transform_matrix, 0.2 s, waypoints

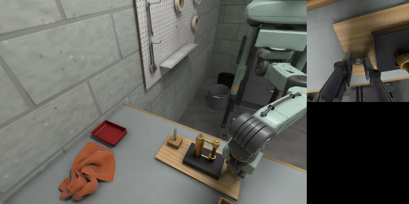R 843 -31 44, -25 5 -97, -23 -97 1, 23. Base. Camera 1203 -82 559, -64 -47 -61, -54 84 -7
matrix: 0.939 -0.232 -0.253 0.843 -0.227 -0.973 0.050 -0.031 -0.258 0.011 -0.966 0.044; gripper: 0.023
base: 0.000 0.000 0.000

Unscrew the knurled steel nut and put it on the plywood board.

matrix: 0.940 -0.232 -0.249 0.844 -0.226 -0.973 0.056 -0.032 -0.255 0.004 -0.967 0.040; gripper: 0.018
